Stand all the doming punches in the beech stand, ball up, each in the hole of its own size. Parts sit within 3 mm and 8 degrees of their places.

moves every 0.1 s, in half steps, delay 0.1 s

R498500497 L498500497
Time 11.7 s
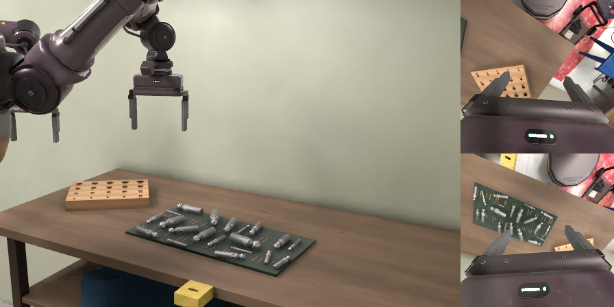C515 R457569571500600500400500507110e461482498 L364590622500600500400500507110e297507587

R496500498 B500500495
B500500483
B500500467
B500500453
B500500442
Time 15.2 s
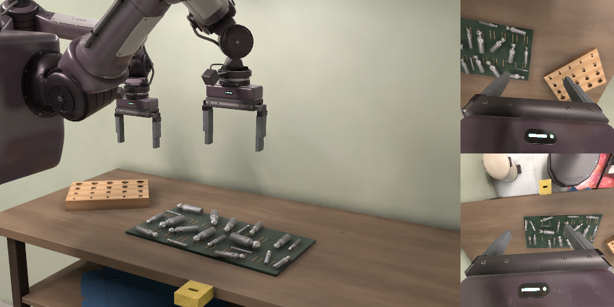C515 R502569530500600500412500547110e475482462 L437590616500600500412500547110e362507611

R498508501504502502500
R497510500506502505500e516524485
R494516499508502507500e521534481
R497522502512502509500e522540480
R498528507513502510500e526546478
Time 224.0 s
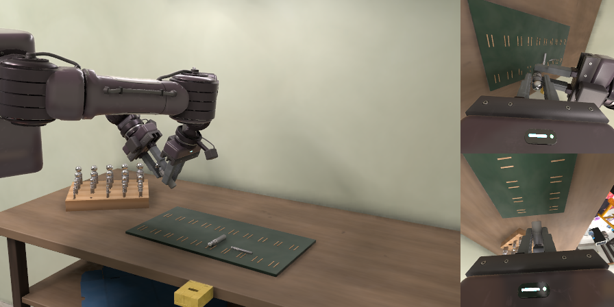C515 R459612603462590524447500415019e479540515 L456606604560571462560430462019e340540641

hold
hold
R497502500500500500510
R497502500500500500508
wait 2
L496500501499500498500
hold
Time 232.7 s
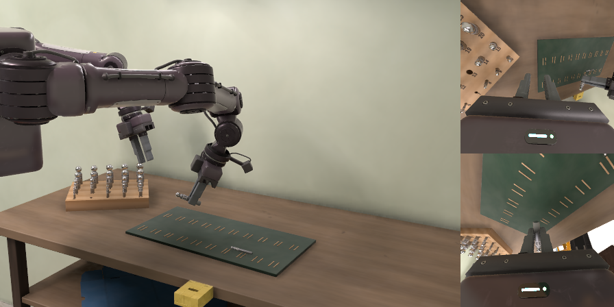C515 R474621590455589511507515401011e478535517 L440607634533592477573460444027e342528641

R467484523496532518500 L514480446488496484500
R466484524496530518500 L514480446488496484500
R468484525496530518500 L513480449488496484500e493504501
R467484526498532520500 L512482447488496484500e496504498
R468482525496532518500 L513484449488496484500e497506502
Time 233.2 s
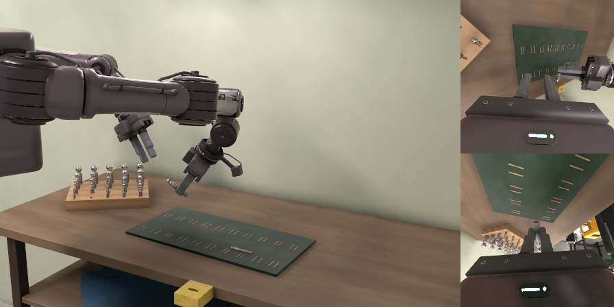C515 R466616596445580523475510404011e480541512 L444601619547582469568443453027e336530641

R470484523496530518500 L518492455488496484500
R472486522498528517500 L520502464489496486500
R478490517498522514500 L516510478493498488500
R486492511499514508500 L510512487495500491500
R492496506500506503500 L504508495
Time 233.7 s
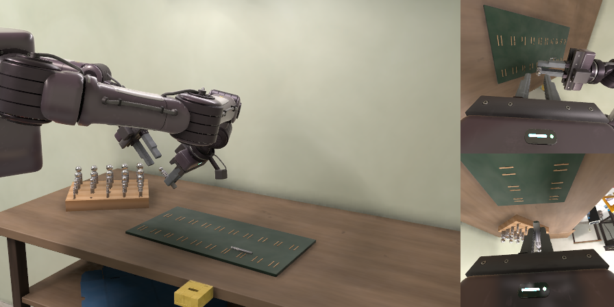C515 R459612602441572537448501414011e481549506 L450599608559572463561431461027e333533641

hold
hold
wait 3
R494502499
hold
hold
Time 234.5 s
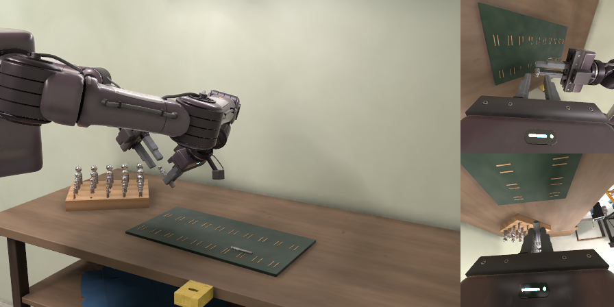C515 R458611603441571538446500416011e481550506 L451600608560571462560429462027e334534641

hold
L503508498
L509516493
L519528488
L525534486
L520530487
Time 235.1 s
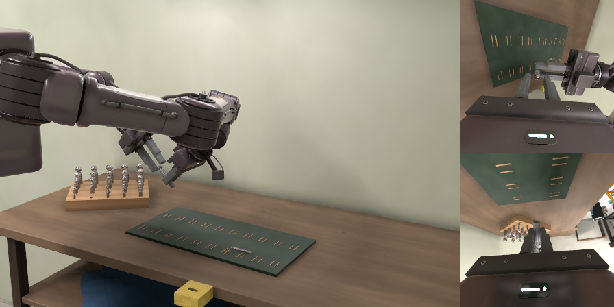C515 R458611603441571538446500416011e481550506 L453603606560571462560429462027e337535641

L513520490
L504510495
hold
hold
L496502501499500498473
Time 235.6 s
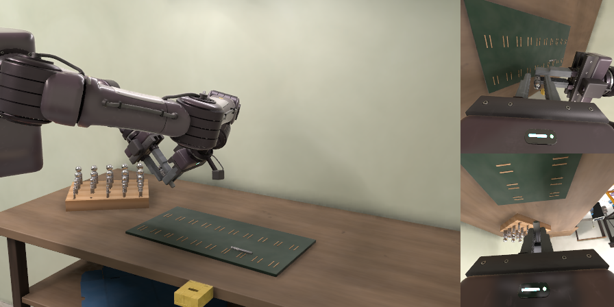C515 R458611603441571538446500416011e481550506 L457608604560571462560429462027e342537641

hold
hold
L498500501
hold
hold
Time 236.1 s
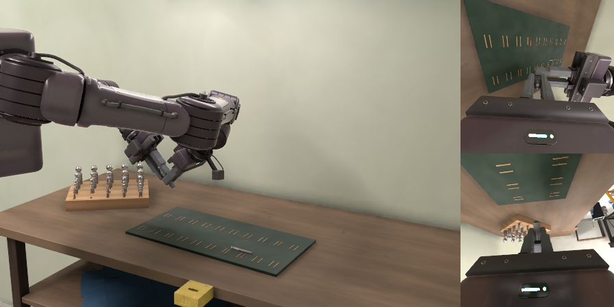C515 R458611603441571538446500416011e481550506 L457608604560570462559429462012e342538641

R497500500500500500510
hold
hold
hold
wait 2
R502498499 L492496503500500500500
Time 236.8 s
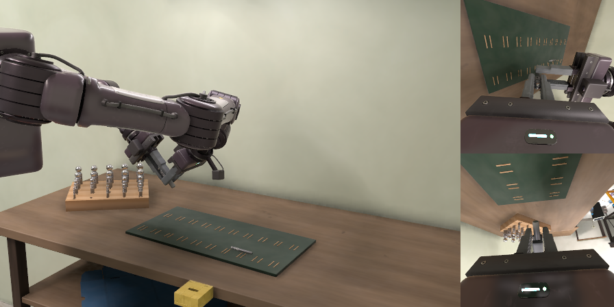C515 R458611603440571538446500416021e481550506 L457608604560570462559429462012e342537641

R506492495 L485490507
R519490485498500497500 L470486521504500505500
R535492470495500491500 L451484538509502511500
R552506457491500485495 L437492556514506517500
R564526445486500478500 L429504568517508525500
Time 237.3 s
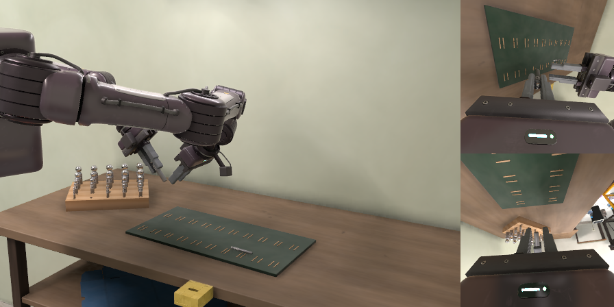C515 R465609598444574536446501416021e483547503 L450605610556575465563434458012e337535641

R570540440483500475500 L422512576521508530500e506468501
R573544441483500475500 L420514580523508530500e508468501
R573542438483500472500 L419514581523508530500e514476499
R573542438483500472500 L417516580523508530500e516480501
R572542439482500474500 L417512580525508532500
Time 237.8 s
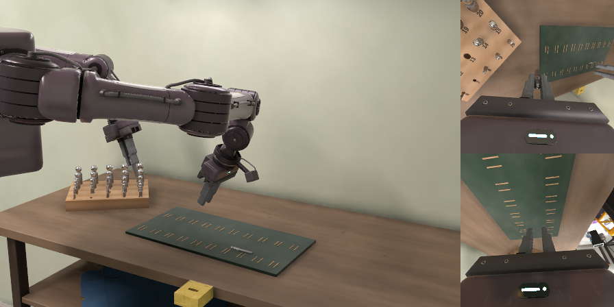C515 R486620581464590524446501416016e485542498 L429608631531593478573463443012e333528641

R572540439482500474500 L419512581525508532500
R572540439483500472500 L423516577521508530500
R573540438483500472500 L430524570519506528500e530486502
R568542444483500475500 L445538553516504521500e527484502
R557546453484500477500 L468556530511504511500e530492502
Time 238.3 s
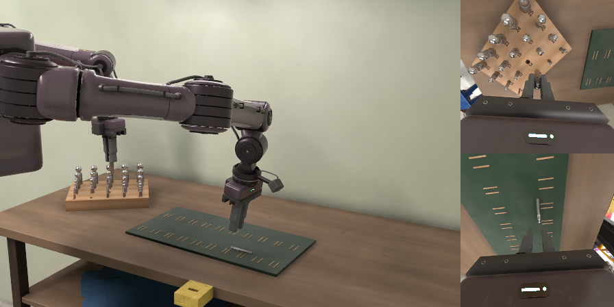C515 R506631564487599508446500416016e486540495 L409612651504600496575495434012e335525641

R541544465487500480500 L484560515e528508503
R521532478492500486500 L494546505e522512503
R508518491497500492500 L498526501
L497510500
hold
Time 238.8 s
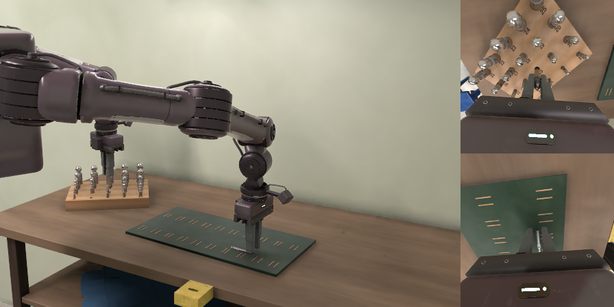C515 R515640557500600500446500416016e486543496 L407624654500600500574500433012e338526641

hold
hold
hold
L497504500
R496502501 L497506500
R496504501 L496510501
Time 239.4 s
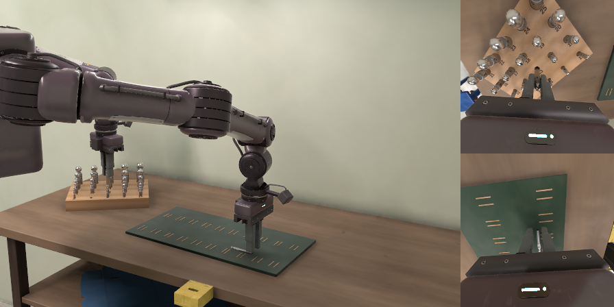C515 R515640558500600500446500416016e486543496 L407624653500600500574500433012e338526641

R494504499 L497512502
R494504499 L498514501
R496504501 L497514500
R496504501e500498503 L497512500
R496504501 L497512500
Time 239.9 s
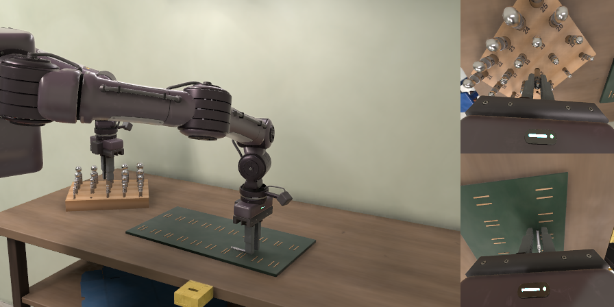C515 R515641558500600500446500416016e486543497 L406627653500600500574500433012e339527641

R496504501 L496512501
R496504501 L497512502
R497504500 L498512501
R497504500 L497514500501500502500
R496504501 L497514500
